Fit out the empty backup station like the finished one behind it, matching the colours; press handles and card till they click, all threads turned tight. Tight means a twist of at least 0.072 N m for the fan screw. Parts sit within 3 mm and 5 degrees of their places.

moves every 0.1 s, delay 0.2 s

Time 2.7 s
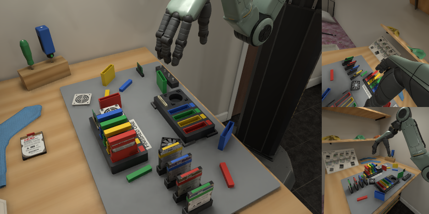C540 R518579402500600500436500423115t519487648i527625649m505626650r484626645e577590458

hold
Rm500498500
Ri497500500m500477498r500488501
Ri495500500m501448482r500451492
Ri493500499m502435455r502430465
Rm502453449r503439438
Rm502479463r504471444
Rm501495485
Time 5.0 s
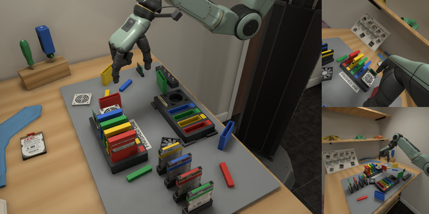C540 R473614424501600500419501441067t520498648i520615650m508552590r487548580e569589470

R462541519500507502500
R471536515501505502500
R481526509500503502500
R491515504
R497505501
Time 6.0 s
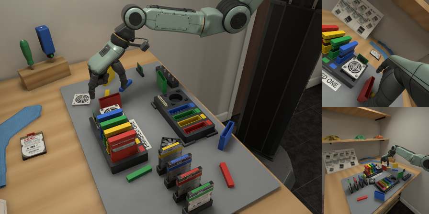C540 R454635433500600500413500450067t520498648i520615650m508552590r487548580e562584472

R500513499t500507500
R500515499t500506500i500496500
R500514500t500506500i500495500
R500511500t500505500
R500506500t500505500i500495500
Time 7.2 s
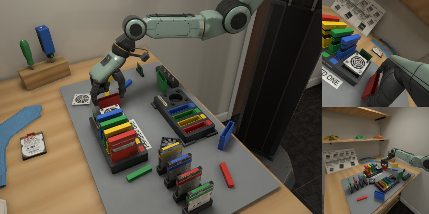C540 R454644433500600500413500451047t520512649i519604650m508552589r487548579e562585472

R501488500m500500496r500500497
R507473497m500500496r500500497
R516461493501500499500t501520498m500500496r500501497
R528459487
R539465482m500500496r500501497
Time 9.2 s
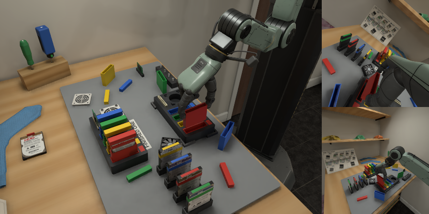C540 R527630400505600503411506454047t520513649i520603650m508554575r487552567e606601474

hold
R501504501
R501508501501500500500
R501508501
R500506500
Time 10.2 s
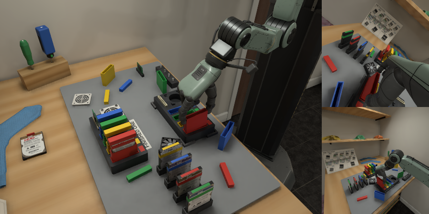C540 R528635400505600503411506454047t520513649i520603650m508554575r487552567e607601475

R503516501499500503500
R501514500
R500508500
hold
hold
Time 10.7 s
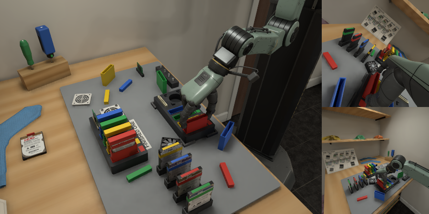C540 R528641401500600501411500454047t520513649i520603650m508554575r487552567e611602479

hold
R500500500t501510500i501490500
R500501500t499500500i500499500
Rt500499500i500501500
hold
Rt501500500i500501500
R500500500t500499500i500501500
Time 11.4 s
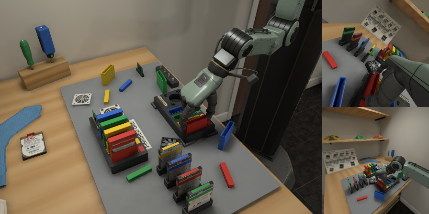C540 R528642401500600501411500454050t520511649i520605650m508554575r487552567e612602479

R500496500t500495500i500505500m500500501r500500501
R501490500t500488500i500509500m500499506r500498505
R504482498499498500500t500488500i500511500m500499507r500496508
R509476496499494500500i500506500m500500507r500497508
R524479492500484500500i500501500m500500507r500499507
R538486487500475500500i500498500m500499506r500500505
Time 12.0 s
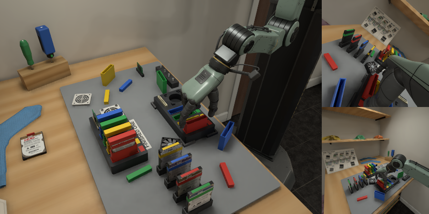C540 R529637400500600500412500453064t520501649i520614650m508553580r487550571e611602479

R543497486500472499500m500499505
R539507488500474499500
R528511491500481499500
R517512494500489499500
R508508497500495499500
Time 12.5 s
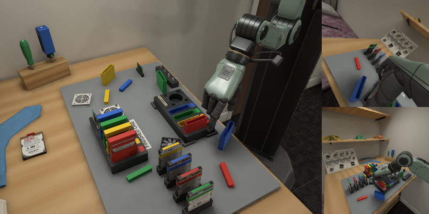C540 R547632394499600500438500422067t520497649i520615650m508553589r487549579e616602483

hold
hold
hold
R499505500t500504500i500497500
R499510500499499500500t500506500i500495500
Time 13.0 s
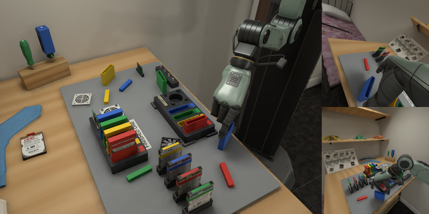C540 R552635393500600500446500416067t520497649i520615650m508553589r487549579e617602484

R500513500
R501515500500500500500t500505500i500496500
R501514500t500505500i500496500
R500512500t500505500i500496500
R500507500t500505500i500496500
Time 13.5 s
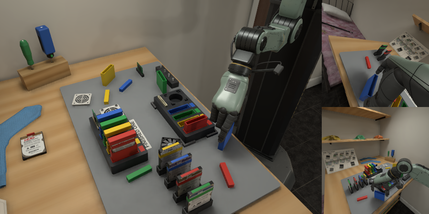C540 R552642393500600500447500415057t520504649i520609650m508553589r487549579e618602485

Rt500505500i500496500
Rt500505500i500496500
Ri500495500
Ri500496500
Rt500511500i501489500m500500497r500500497
R500499500t500519499i501482499m500500496
R500494500t501520499i502481499r500500496
R499485501500501500500t501521498i501479499m500500496r500500497
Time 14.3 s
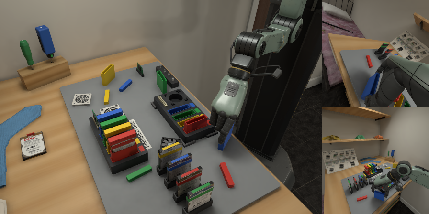C540 R552644393500600500447500415048t520511649i520603650m508553588r487549578e618602486

R493467505500503500500m500500496r500500497
R486454512501506500500m500500496r500500497
R473455523502511499500m500500496r500501497
R460465532502516498500
R452482539502520498500m500500497r500501497
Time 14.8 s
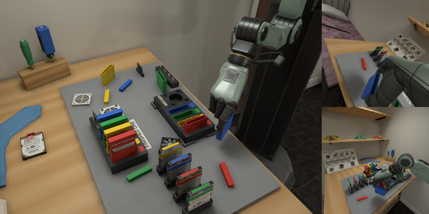C540 R547629397500600500441500419046t520512649i519602650m508553581r487549573e615602482

R449497542502521498500m500500497r500501497
R451511541502520498500
R457518536502519498500m500501498r500501498
R470520525502513499500
R483518514502507500500
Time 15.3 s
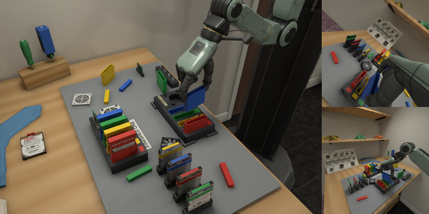C540 R525624415505600501418505442046t520512649i519602650m508553577r487550569e609601479

R493511506
hold
R500500501500501501500
hold
hold
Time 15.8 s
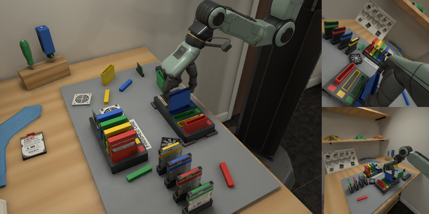C540 R516631423507600503412507454047t520512649i519602650m508554576r487551568e607601479

R501504500
R501508500501499500500
R501508500
R500506500
R499504499499500501500
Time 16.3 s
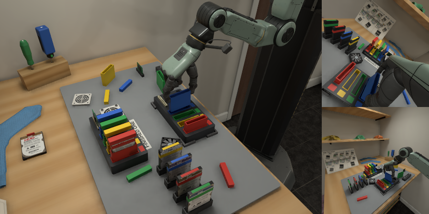C540 R516633423506600503412507454047t520512649i519602650m508554576r487551568e608601480

R498502499
R500503500499500502500
R502506501498500504500
R503512502498500504500
R503516502498500503500
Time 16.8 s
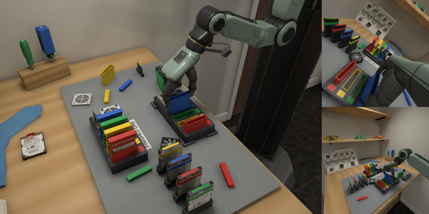C540 R516636423504600502412504453047t520512649i519602650m508554576r487551568e611602481

R501513501
R500507500
R500503500
hold
hold
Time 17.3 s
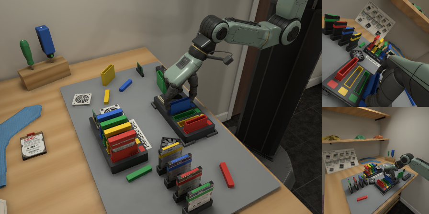C540 R517641423500600499412500453047t520512649i519602650m508554576r487551568e614602483

R501500500t500515499i502484499r500501500
R500501500t500505500i501495500r500501500
Rt500499500i500501500r500499500
Rr500499500
hold
R500500500t500499500i500501500
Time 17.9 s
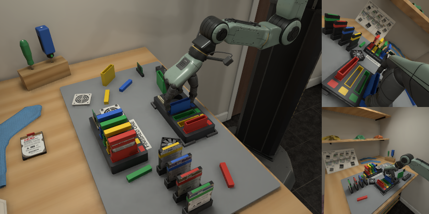C540 R517642423500600499412500453050t520510649i519604650m508554576r487551568e614602483

R500495500t500497500i500503500
R500490501500501500500t500491500i500507500m500499504r500499503
R497484507500508500500t500489500i500510500m500499508r500499506
R495481515500517500500t500491500i500509500m500498509r500499506
R492484522500525500500i500504500m500500507r500499507
R490490527501531500500m500500506r500499506
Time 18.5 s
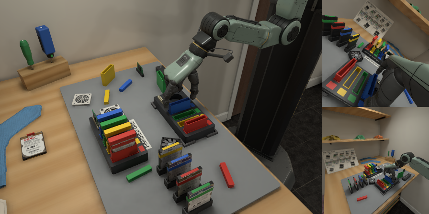C540 R516636425500600499408500461063t520500649i519613650m508553582r487550572e614602483

R489493528501533500500r500499505
R489494528501533500500
R489496529501533500500
R489498530501534500500
R489499529501534500500
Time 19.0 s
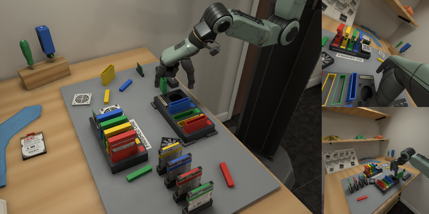C540 R511632439500600499401500512067t519497649i519615650m508552589r487548579e612602482

R489500529501533500500
R489501529501533500500
R489502529501533499500
R490504528501532499500
R491507525501529500500
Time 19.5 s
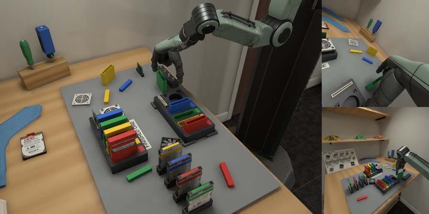C540 R505631455499600499427500569067t519497649i519615650m508552589r487548579e602600477

R493509518501521500500
R495509511501513499500
R498506505501506499500
hold
hold
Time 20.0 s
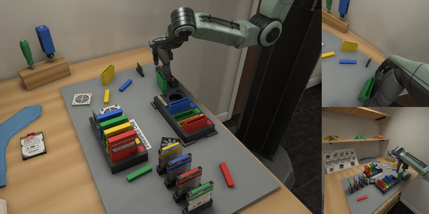C540 R501635466500600500465500594067t519498649i519615650m508552589r487548579e592598473

hold
R501505501500500501500t500503500i501498500
R502510501t500505500i501497500
R502513500i500497500
R501514499t500504500i500497500
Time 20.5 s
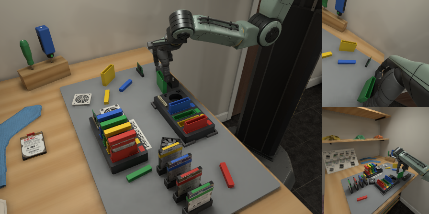C540 R501637467500600500467499594065t520499649i519614650m508552589r487548579e592598474

R500514500t500504500i500497500
R500512500t500504500i500497500
R500507500t500504500i500497500
Rt500504500i500497500
Rt500504500i500497500
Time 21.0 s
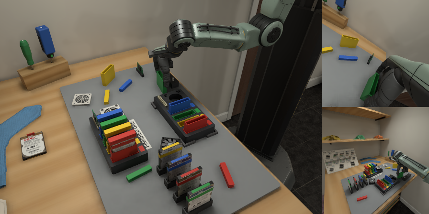C540 R501644467500600500467499594055t520506649i520609650m508552589r487548579e594598474

Rt500504500i500497500
Rt500504500i500497500
Rt500504500i500497500
R500499500t500499500i500501500
R501495499500499500500t500505500i500494500m500500499r500500499
R502489496500496500500t500513499i501487500m500500496r500500497
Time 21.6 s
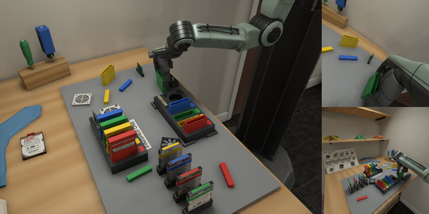C540 R501644467500600500467499594049t520511649i520605650m508552589r487548579e594598474

R505479486499487500500t501520498i502481499r500500496
R509471475499477499500m500500496
R512468469499470499500t501520498i501479499m500500496r500500497
R513471466499467500500m500500496r500500497
R513475466499467499500m500500496r500500497
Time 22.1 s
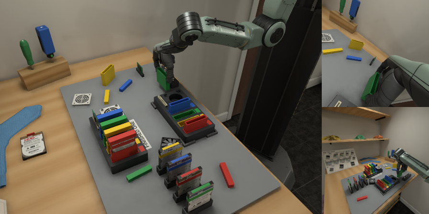C540 R504634459500600499444501583046t520513649i520603650m508552585r487548576e599600475

R512477466499467499500m500500496r500501497
R512480466498467499500m500500496r500501497
R513483465498467498500
R513486465499466498500m500501498r500501497
R512490465499466498500
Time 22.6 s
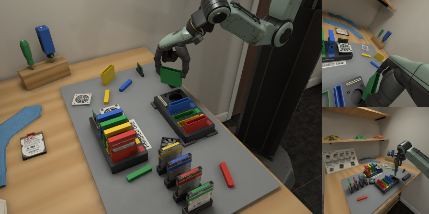C540 R511622442502600499408502539046t520513649i519603650m508552579r487549571e604601477

R512496465499467498500
R512503465499468499500m500501499r500502499
R511518469499471499500
R509531474499475498500
R506532484499485499500
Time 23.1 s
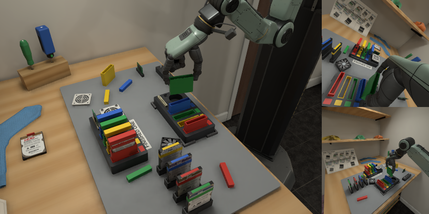C540 R518618423505600502403505478046t520513649i519603650m508554577r487551568e605601476

R502525494499494499500
R501514499
R500505501499500500500
hold
hold
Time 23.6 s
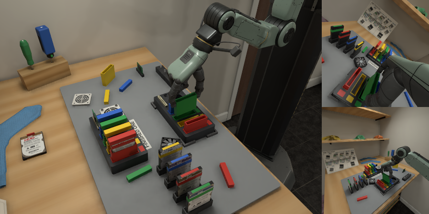C540 R520631415506600503412507454047t520513649i519603650m508554576r487552568e608601478

R499503500498500500500
R498507500497500499500
R498508500
R499507500
R499504499
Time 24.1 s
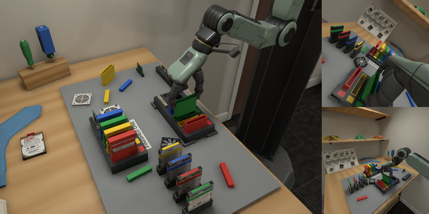C540 R520633416506600500412506454047t520513649i519603650m508554576r487552568e609601479

R499502499499500501500
R501503500499500503500
R502506501498501504500
R503511501498500504500
R502516501498500503500
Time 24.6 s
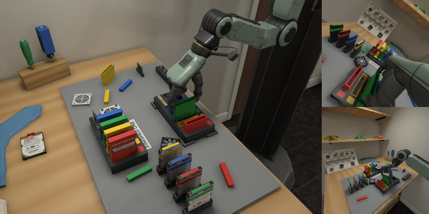C540 R520635415505600499412504454047t520512649i519602650m508554576r487552568e610601480

R501514501
R500508501
hold
hold
hold
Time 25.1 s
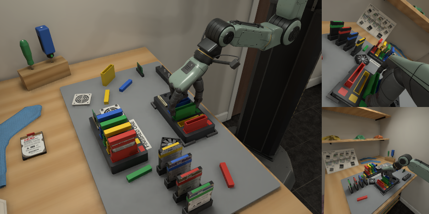C540 R520641416501600496411499454047t519512649i519602650m508554576r487552568e614602483

R500500500t500511500i501490500
R500501500t500499500i500499500
Ri500501500
hold
Rt501500500i500501500
R500499500t500499500i500501500
R500495500t500495500i500505500m500500501r500500501
R499488501t499489500i500509500m500499506r500498505
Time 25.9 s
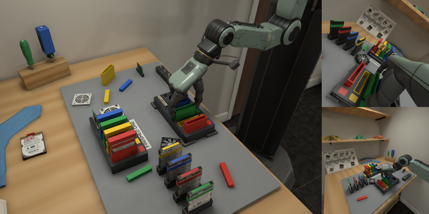C540 R520642416501600496411499454050t520510649i519605650m508554576r487552568e614602483

R494478507500498500500t500488500i500511500m500498509r500497508
R486470515500495500500t500492500i500506500m500498509r500497508
R474464527501492500500m500500507r500499506
R466461536501491500500i500498500m500500505r500500504
R462461541500489500500
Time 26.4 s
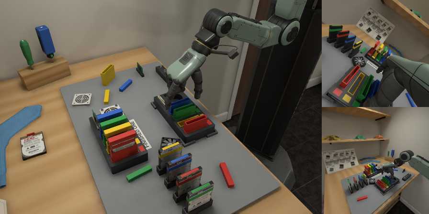C540 R516631421501600496414499449067t519498649i519616650m508552585r487549576e609601481

R461464542500488500500r500500502
R460466543501489499500
R460467543501489499500
R461470542500489500500
R463476539500490500500
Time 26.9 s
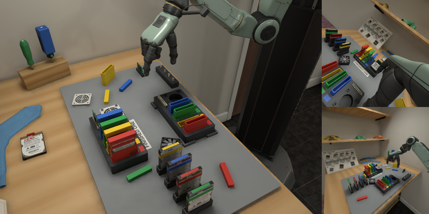C540 R495610443502600497426499432067t519497649i519614650m508552589r487549580e583596481

R472487530501492500500
R483497519501495500500
R493501508
hold
hold
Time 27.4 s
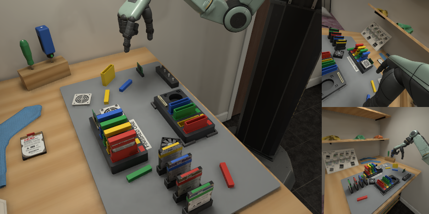C540 R480602460502600497437499422067t519497649i519614650m508552589r487549580e568589486

R500500500
B501500500
B509500500
B521500500
R499501497500499500500 B530500500
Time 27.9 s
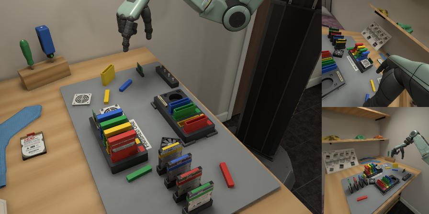C540 R480602460502600497437499422067t519497649i519614650m508552589r487549580e568589486

B530500500
B520500500
hold
hold
hold
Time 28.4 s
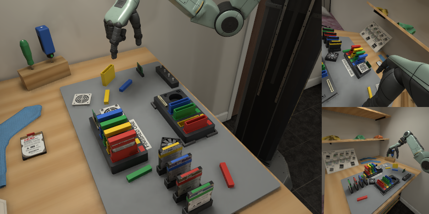C540 R470603448503600498438500422067t519497649i519614650m508552589r487549580e559589476

hold
hold
hold
hold
hold
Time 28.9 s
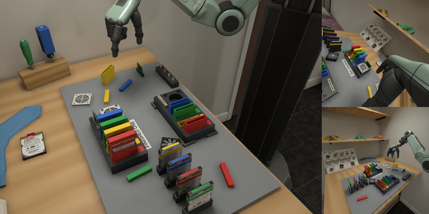C540 R472602450502600497438499422067t519497649i519614650m508552589r487549580e560589477

hold
hold
R499503498
R500509499e500509500
R501517501e500518500
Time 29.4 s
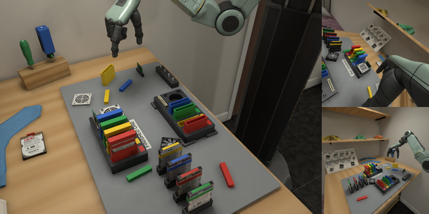C540 R472602450502600497438499422067t519497649i519614650m508552589r487549580e560589477

R501522501e500522500
R499524500e501522500
R499524499e501521500
R500519500e500520500
R501510500e497515500
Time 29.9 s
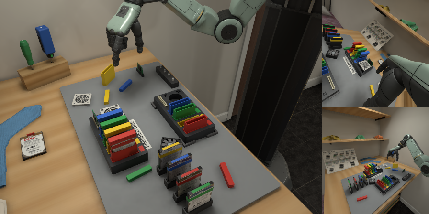C540 R472613450502600497438499422067t519497649i519614650m508552589r487549580e560600477

hold
R500500500
hold
hold
hold
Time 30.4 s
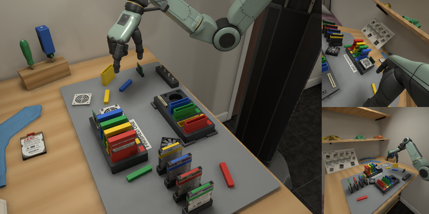C540 R472617450502600497438499422067t519497649i519614650m508552589r487549580e560604477

R497496504500499500500
R491495510500497500500
R479501523501494501500
R468510535501491501500
R465517538501490501500
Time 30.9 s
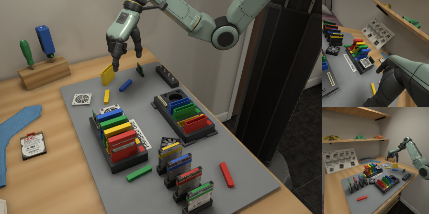C540 R470616452502600497439499420067t519497649i519614650m508552589r487549580e557603478

R467521536501490501500
R471522532501492501500
R475522528501493502500
R478523524501493502500
R484521518501495502500
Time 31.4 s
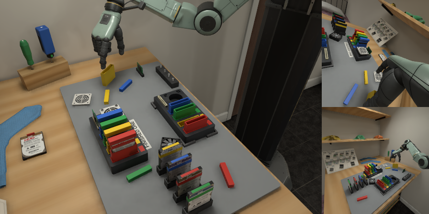C540 R453625471502600499454500411067t519497649i519614650m508552589r487549580e543592487

R490518511
R496511505501499501500
hold
hold
hold
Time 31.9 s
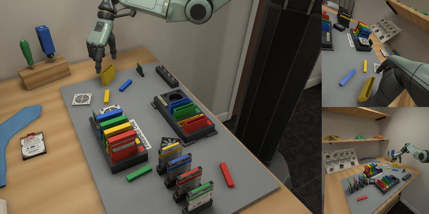C540 R445636480500600500462500408067t519497649i519614650m508552589r487549580e536584491

R499505500t500501500
R499510499t500505500i500497500
R500513499
R500515500t500504500i501497500
R500514500t500504500i501497500
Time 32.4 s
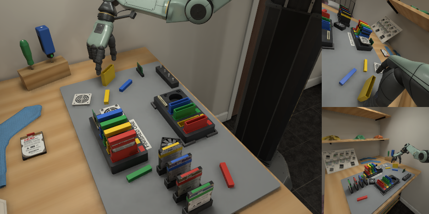C540 R445638479500600500462500408065t519499649i519613650m508552589r487549580e536584491

R500511500t500504500i500497500
R501506500t500504500i500497500
R501502500t500504500i500497500
Rt500504500i500497500
Rt500504500i500497500
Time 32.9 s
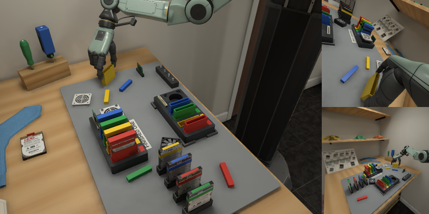C540 R445644479500600500462500408055t520506649i519608650m508552589r487549580e536584491

Rt500504500i500497500
Rt500504500i500496500
R500499500t500499500
R501494499500501500500t500505500i500495500m500500499r500500499
R503489496t500513499i501488500m500500497r500500496
R511486490500503500500t501521498i502483499m500500496
R519483483501505500500i501482499m500500496r500500496
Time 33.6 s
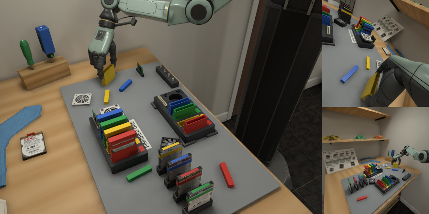C540 R445643479500600500461500408048t520510649i519603650m508552589r487549579e537586491

R523483479501505500500t501521498i501479498m500500496r500500497
R526484476500506499500t501520498m500500496r500500497
R529485473500507499500m500500496r500500497
R532486471500508499500i502480499m500500496r500501497
R535487468500509499500
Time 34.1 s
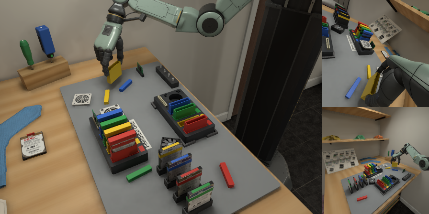C540 R455635470499600501453501412046t520512649i519602650m508552583r487549574e548596485

R539487464501510498500m500500497r500501497
R543487461501511498500
R545487458500511499500m500501498r500501497
R547489457500511499500
R547490457501512498500
